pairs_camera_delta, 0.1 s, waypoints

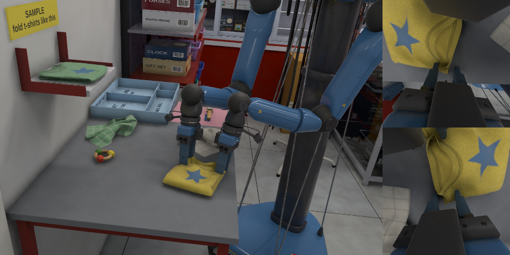R -16 109 1166, -9 97 23, -39 18 -90, 41. L 103 135 1130, -22 94 25, 39 -15 91, 38. Base. Camera 1443, 7 -90 -43

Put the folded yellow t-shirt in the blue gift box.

R: position x=-1 y=+2 z=-1 rotation rx=-0.7 ry=-0.1 rz=+0.1 grip=-8 | L: position x=-1 y=+2 z=-1 rotation rx=+0.4 ry=+0.1 rz=+0.0 grip=-6 | base forward=+0 left=+0 turn_left=+0.0
